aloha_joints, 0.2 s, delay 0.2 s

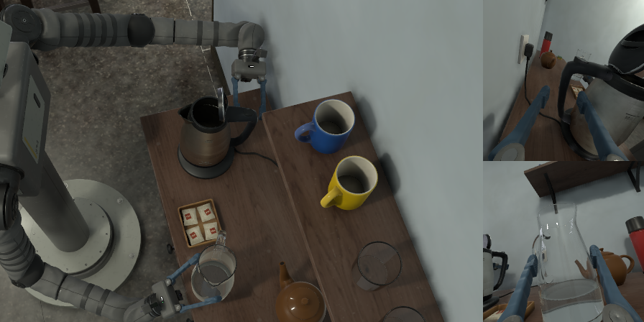R joints -5 9 19 87 -51 62 -140, 547 -346 124, 80 32 52, 38 -92 -3, 110. L joints 54 23 -32 39 -94 107 -116, 668 141 152, 1 -99 -15, -98 -4 19, 59. Camera 550 -735 1903, 5 38 -92, 100 -1 5
[0.940, 0.400, -0.554, 0.683, -1.643, 1.874, -2.031, 0.48, -0.082, 0.158, 0.336, 1.511, -0.899, 1.086, -2.445, 0.89]

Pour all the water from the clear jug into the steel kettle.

[0.919, 0.349, -0.552, 0.725, -1.644, 1.790, -1.945, 0.48, -0.045, 0.131, 0.341, 1.385, -0.877, 1.227, -2.564, 0.81]
